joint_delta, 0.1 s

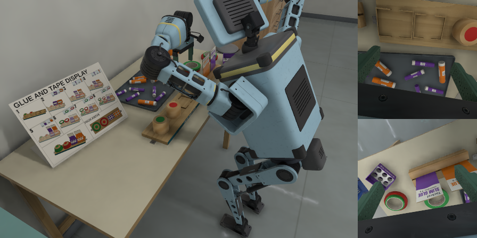R joints 27 132 38 123 141 -89 48, 336 -272 269, 0 0 -100, 0 100 0, 110. L joints 150 26 -87 103 119 -98 80, 425 79 232, 0 0 -100, 0 100 0, 110. Torso joints 347. Base. Camera -242 1021 833, 46 -62 -64, -81 -58 -3

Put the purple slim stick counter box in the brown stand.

R504494496500497497500500
